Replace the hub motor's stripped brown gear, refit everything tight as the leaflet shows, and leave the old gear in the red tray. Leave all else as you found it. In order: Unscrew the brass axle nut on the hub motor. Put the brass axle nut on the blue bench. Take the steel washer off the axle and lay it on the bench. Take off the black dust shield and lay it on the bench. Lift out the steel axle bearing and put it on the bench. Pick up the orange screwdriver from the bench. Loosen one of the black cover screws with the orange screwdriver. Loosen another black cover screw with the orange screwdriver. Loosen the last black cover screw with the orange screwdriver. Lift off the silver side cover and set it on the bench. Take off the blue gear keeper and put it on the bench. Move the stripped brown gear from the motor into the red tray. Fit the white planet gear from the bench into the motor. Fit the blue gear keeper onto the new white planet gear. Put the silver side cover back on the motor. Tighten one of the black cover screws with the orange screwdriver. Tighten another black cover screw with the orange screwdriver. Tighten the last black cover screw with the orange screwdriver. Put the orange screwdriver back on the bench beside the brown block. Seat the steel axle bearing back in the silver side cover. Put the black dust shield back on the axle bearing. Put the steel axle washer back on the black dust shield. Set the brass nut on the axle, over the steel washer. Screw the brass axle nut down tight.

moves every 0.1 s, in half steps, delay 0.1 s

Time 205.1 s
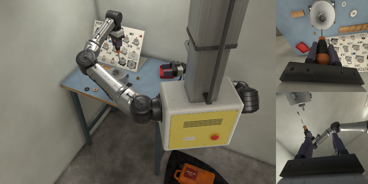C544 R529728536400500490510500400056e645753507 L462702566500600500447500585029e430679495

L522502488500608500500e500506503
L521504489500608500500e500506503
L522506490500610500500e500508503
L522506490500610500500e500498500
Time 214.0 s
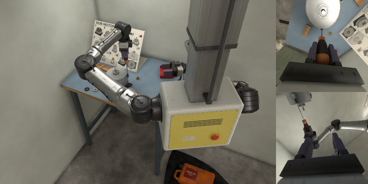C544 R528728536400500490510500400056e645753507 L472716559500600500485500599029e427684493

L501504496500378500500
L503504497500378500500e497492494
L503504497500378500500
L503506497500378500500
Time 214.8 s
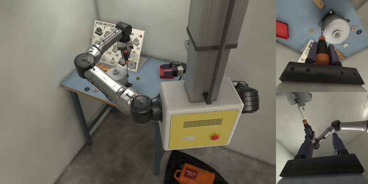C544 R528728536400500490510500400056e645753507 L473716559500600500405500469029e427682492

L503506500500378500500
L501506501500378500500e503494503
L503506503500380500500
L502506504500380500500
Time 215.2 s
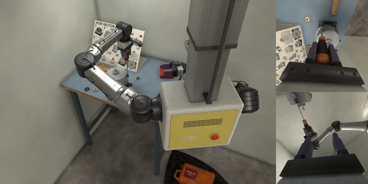C544 R528728536400500490510500400056e645753507 L474716559500600500462500407029e428680492

L500506503500378500500e501492499
L500506503500378500500
L500506503500386500500
L500506500500426500500
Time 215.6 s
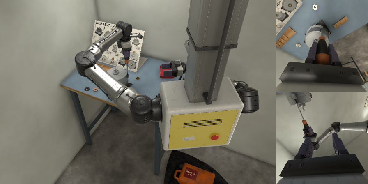C544 R528728536400500490510500400056e645753507 L474716560500600500544500410029e428679493

L500506500501470501500
hold
hold
L500498500500502500500
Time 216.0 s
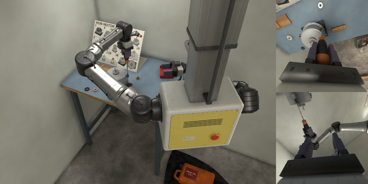C544 R528728536400500490510500400056e645753507 L474716560500600500555500417029e428679493

L500492500500512500500
L501490499500552500500e500494497
L500494497500596500500e500498500
L500498497500618500500
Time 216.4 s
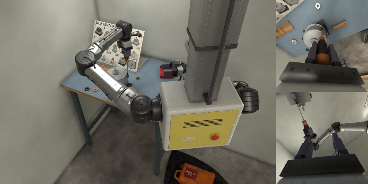C544 R529728536400500490510500400056e645753507 L474715560500600500522500403029e428678492

L498500496500624500500
L498500496500622500500e496504496
L498500496500622500500
L497500497500624500500
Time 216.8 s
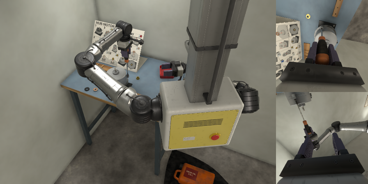C544 R529728536400500490510500400056e645753507 L474715559500600500438500421029e428680492

L496502499500624500500
L497500500500624500500e497506497
L497498500500624500500
L496498502500624500500
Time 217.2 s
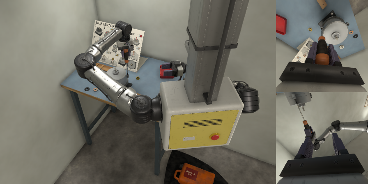C544 R529728536400500490510500400056e645753507 L473715558500600500400500500029e427682492

L496500502500624500500e499504499
L496500502501624501500
L497498503501624501500
L497500503500624500500
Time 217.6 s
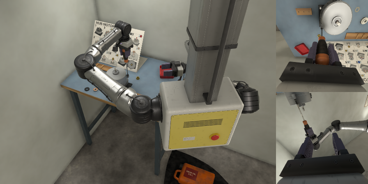C544 R528728536400500490510500400056e645753507 L472715559500600500438500578029e427684492

L499500504500622500500e501500501
L500500503500624500500
L502498504501624501500
L502502504500624500500
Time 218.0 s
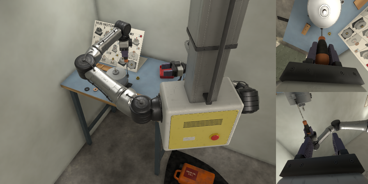C544 R528728536400500490510500400056e645753507 L472715560500600500522500598029e428685493

L503500503500620500500e503506506
L503500503500604500500
L501500501501580501500
L500508500500544500500
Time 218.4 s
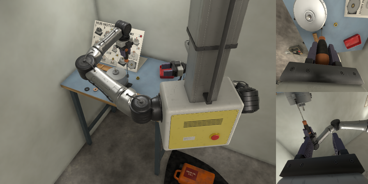C544 R529728536400500490510500400056e645753507 L473715560500600500582500557029e428686494

L500512500500508500500
L500508500500454500500e497496494
L499504499500408500500e497490494
L497504497500384500500
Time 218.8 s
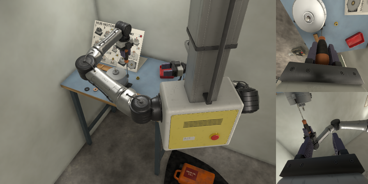C544 R528728536400500490510500400056e645753507 L472716560500600500565500576029e428686493

L498504496500380500500
L498504496500378500500
L500504497500380500500e497492494
L500504497500378500500
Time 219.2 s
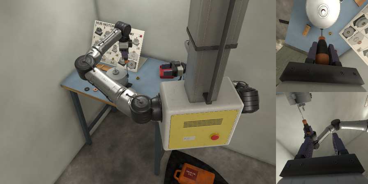C544 R528728536400500490510500400056e645753507 L472716559500600500474500597029e427685493

L501504496500378500500
L503504497500378500500
L503504497500380500500e498492496
L503504497500378500500
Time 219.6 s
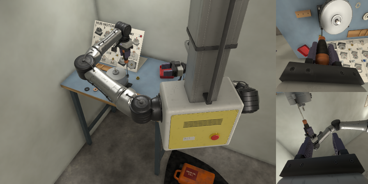C544 R528728536400500490510500400056e645753507 L473716559500600500415500552029e427684492

L501506499500380500500
L503506500500378500500
L503506500500378500500e503492503
L504506501500378500500
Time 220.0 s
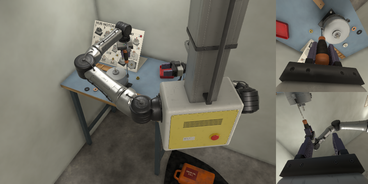C544 R528728536400500490510500400056e645753507 L473716559500600500405500469029e427683492

L504506501500378500500
L503506503500380500500e501490499
L501506501500380500500
L500506503500380500500
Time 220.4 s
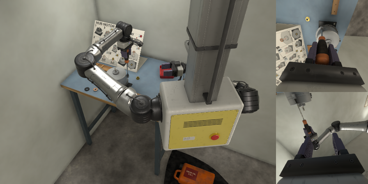C544 R528728536400500490510500400056e645753507 L474716559500600500462500407029e428680492

L500506503500378500500
L500506503500378500500e501490499
L500506503500386500500
L501506501500428500500
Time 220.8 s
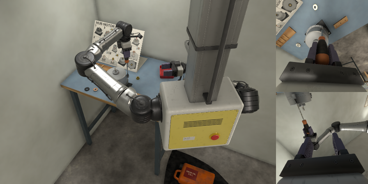C544 R528728536400500490510500400056e645753507 L474716560501600500551500414029e428679492

L500506500501472501500
hold
L500506500
L500504500
L500498500500502500500
L500492500500512500500
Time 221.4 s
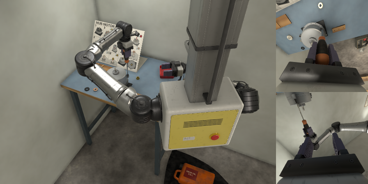C544 R528728536400500490510500400056e645753507 L474716560500600500555500417029e428679492

L501490499500552500500
L501494499500596500500
L500500497500618500500e499508501
L500500494500624500500
